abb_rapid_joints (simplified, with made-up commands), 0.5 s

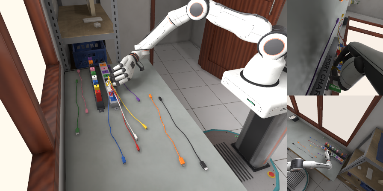R joints 47 67 70 -71 -88 -2, 739 -349 47, 92 -4 -40, 7 100 7, 1, tips 23 50 156, 26 80 158, 9 64 89, -15 61 79, -32 59 72. Torso joints 566. Base. Camera 837 585 651, -25 -76 -61, -95 31 0
MoveAbsJ [46.9,67.1,70.1,-70.5,-87.8,-1.8], v10, fine, tool0;
g_MoveTo 1.0;
Set_thumb [22.8,49.7,155.7];
Set_index [25.7,80.2,157.9];
Set_middle [9.4,63.9,89.2];
Set_ring [-14.7,61.2,79.3];
Set_little [-31.5,59.0,72.4];
Set_torso [566.0];
Set_base [0.0,0.0,0.0];

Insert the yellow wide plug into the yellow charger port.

MoveAbsJ [46.9,66.8,70.5,-70.6,-87.7,-1.7], v10, fine, tool0;
g_MoveTo 6.2;
Set_thumb [23.0,46.0,155.8];
Set_index [25.3,83.9,157.9];
Set_middle [9.4,63.3,89.6];
Set_ring [-15.0,61.6,78.8];
Set_little [-30.4,59.3,72.3];
Set_base [0.0,0.1,0.0];
